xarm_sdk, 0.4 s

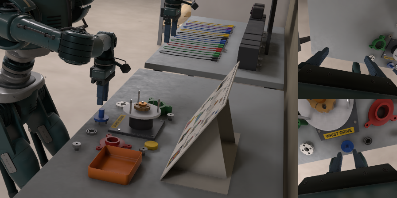R 311 -58 911, -1 0 -100, 1 -100 0, 33. L 440 352 1062, 0 0 -100, 0 -100 0, 110. Base. Camera 841 -1533 1540, -22 90 -37, 96 27 8
right.set_servo_cartesian([310.6, -57.6, 910.5, 179.8, 0.4, 0.7])
right.set_gripper_position(252)
left.set_servo_cartesian([440.2, 351.7, 1061.9, 180.0, 0.0, 0.1])
left.set_gripper_position(850)
base.move(0.0, 0.0, 0.0)

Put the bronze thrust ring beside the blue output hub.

right.set_servo_cartesian([369.3, -48.3, 969.2, 179.7, 0.5, 0.8])
right.set_gripper_position(307)
left.set_servo_cartesian([440.4, 351.6, 1061.9, 180.0, 0.0, 0.1])
base.move(-0.2, 0.0, 0.0)
